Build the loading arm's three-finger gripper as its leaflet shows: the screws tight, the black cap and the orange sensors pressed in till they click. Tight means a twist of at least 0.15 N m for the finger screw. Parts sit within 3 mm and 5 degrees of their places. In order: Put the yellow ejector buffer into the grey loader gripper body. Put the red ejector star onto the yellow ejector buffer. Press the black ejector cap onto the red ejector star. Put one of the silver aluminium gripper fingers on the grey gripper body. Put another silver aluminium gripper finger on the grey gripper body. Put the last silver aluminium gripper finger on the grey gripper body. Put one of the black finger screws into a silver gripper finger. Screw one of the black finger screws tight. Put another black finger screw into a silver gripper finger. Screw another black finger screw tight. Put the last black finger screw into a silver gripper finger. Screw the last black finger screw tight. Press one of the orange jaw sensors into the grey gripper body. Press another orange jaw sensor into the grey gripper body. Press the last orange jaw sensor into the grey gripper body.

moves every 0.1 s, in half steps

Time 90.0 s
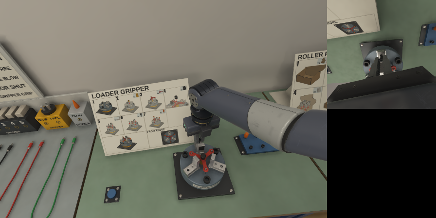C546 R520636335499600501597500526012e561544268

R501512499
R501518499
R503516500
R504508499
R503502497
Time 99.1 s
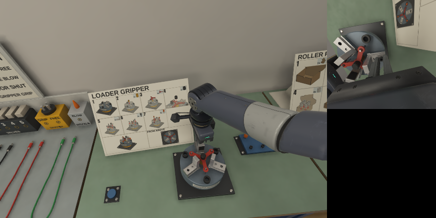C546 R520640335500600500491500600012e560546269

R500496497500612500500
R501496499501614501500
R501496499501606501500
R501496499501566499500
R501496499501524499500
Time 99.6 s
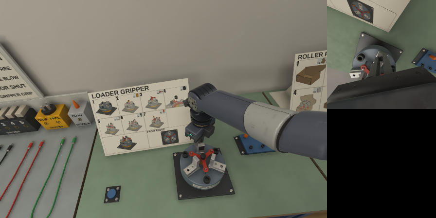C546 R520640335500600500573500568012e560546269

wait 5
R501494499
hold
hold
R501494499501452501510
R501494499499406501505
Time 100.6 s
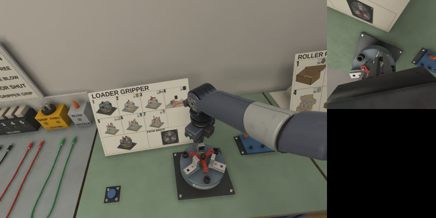C546 R520640335500600500564500576017e560546269

R503496497499388501500
R501500499500388500500
R501500499500388500500
R501500499500388500500
R503498497500388500500
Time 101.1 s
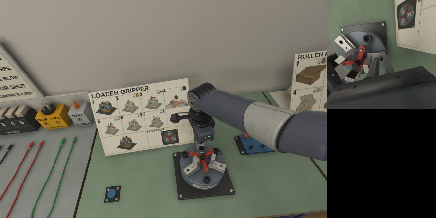C546 R520639335500600500466500594017e560546269

R503498497500388500500
R501498499497388500500
R503500500497388500500
R503500500500388500500
R503498497500388500500
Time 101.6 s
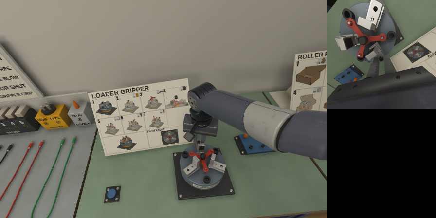C546 R520640335500600500401500517017e560546269

R502496496500386500500
R501498499499388501500
R501498499499388501500
R503500500500388500500
R501498499500388500500
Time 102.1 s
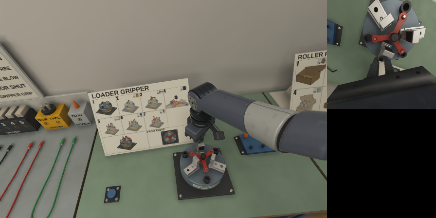C546 R520639335500600500436500423017e560546269

R501498499500388500500
R501498499500388500500
R503498497500388500500
R503498497500388500500
R501498499500388500500
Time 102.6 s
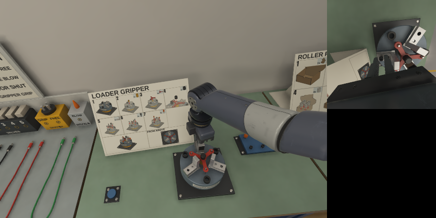C546 R520639335500600500536500407017e560546269

R503498500500388500500
R503500500500388500500
R503500497500388500500
R503498497500386500500
R501498499499388501500
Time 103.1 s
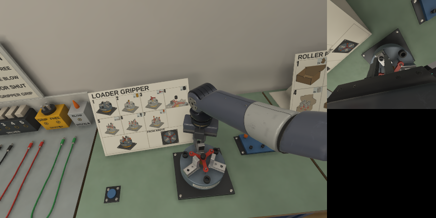C546 R520639335500600500599500485017e560546269

R501498499497402500483
R501498499500482500500
R501498499503566500500
R501498499503604500500
R501498499500612500500
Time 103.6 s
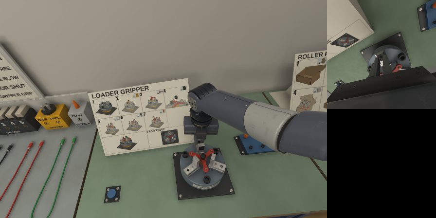C546 R520639335500600500600500491011e560546269

R501498499500614500500
R501498499500614500500
R501498499500612500500
R501498499500612500500
R501498499503612500500
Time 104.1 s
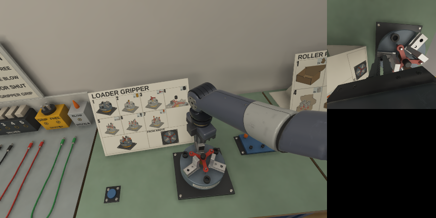C546 R520640335500600500532500405011e560546269

R501498499503612500500
R501498499500614500500
R503498497500612500500
R503498497501612501500
R503498497501614501500
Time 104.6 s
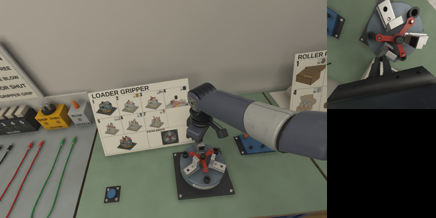C546 R520640335500600500442500419011e560546269

R503498497500612500500
R503496497500612500500
R503496497500612500500
R501496499500612500500
R501496499500612500500
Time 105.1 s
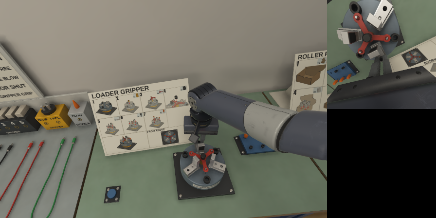C546 R520640335500600500402500521011e560546269

R501496499500612500500
R501496499501612499500
R501496499503612500500
R501496499503612500500
R501496499501612501500
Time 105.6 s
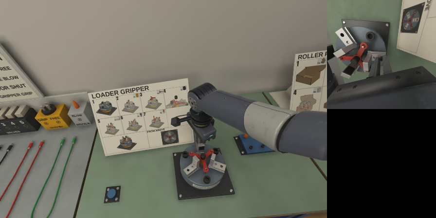C546 R520640335500600500460500592011e560546269

R501496499500612500500
R501496499500612500500
R501496499503612500500
R501496499503606500500
R501496499500566500500
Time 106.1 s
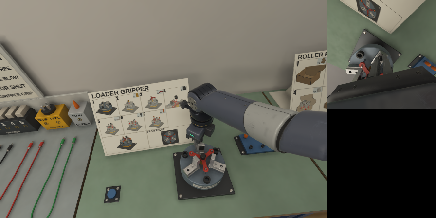C546 R520640335500600500567500575011e560546269

R501496499500524500500
hold
hold
R501496499500452500510
R501496499500406500506
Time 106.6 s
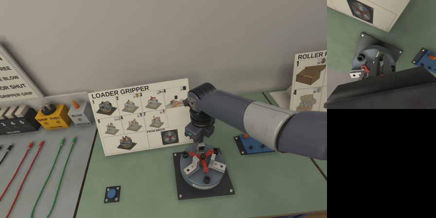C546 R520639335500600500565500576017e560546269

R503498497500388500500
R503500497499388501500
R503500497499388501500
R501498499500388500500
R501498499500388500500
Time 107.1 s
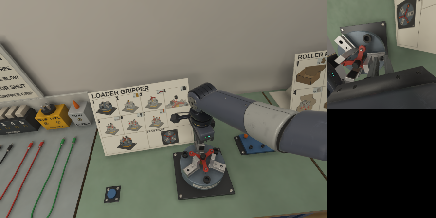C546 R520639335500600500467500594017e560546269

R501498499499386501500
R504500499499388501500
R504498499500388500500
R501498499500388500500
R500498497500388500500
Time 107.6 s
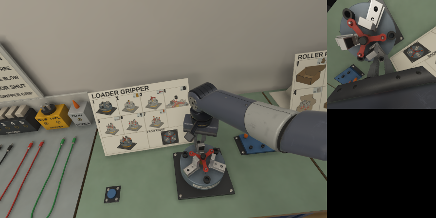C546 R520639335500600500401500517017e560546269

R501500499500388500500
R503498497500388500500
R503498497499388499500
R501498499499388499500
R501498499500388500500
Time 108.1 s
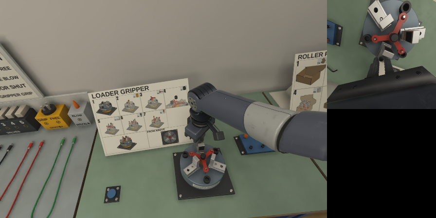C546 R520639335500600500436500423017e560546269

R503498500499388501500
R503498500499386501500
R501500499500386500500
R501498499500388500500
R501498499500388500500
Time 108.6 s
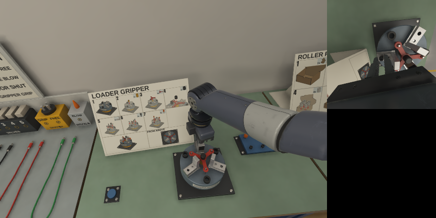C546 R520639335500600500536500407017e560546269

R503498497500388500500
R503498497500386500500
R501498499500386500500
R503498500499386501500
R501498499499388501500
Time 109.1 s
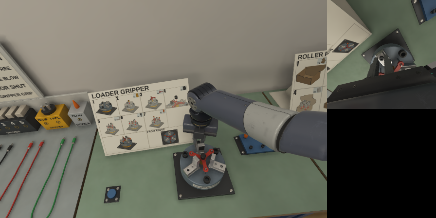C546 R520639335500600500599500485017e560546269

R501498499500404500483
R501498499500480500500
R501498499501564501500
R501498499501606501500
R501498499500614500500
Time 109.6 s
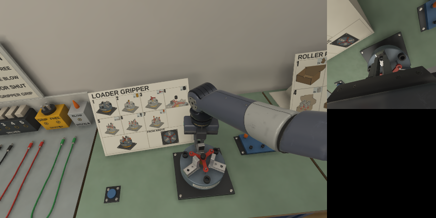C546 R520639335500600500598500481012e560546269

R501498499500612500500
R501498499501612499500
R501498499501614499500
R501498499500614500500
R501498499501612501500
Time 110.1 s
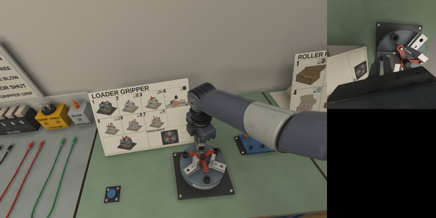C546 R520639335500600500532500405012e560546269

R501498499501612501500
R503498497500612500500
R503498497500612500500
R503498497500614500500
R503498497500612500500
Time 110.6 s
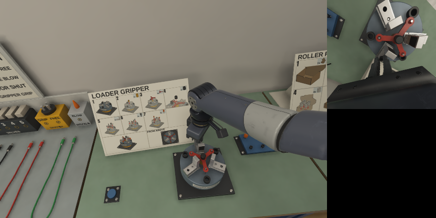C546 R520639335500600500433500426012e560546269

R503498497500612500500
R503498497501612499500
R503498497501612499500
R503498497500612500500
R501498499500612500500
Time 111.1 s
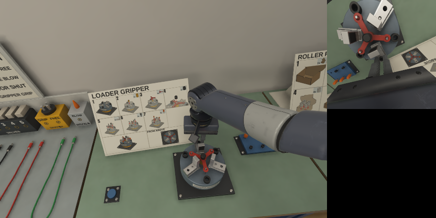C546 R520640335500600500402500521012e560546269

R500498497500614500500
R500498497503614500500
R501498499503612500500
R501498499500612500500
R501498499500612500500
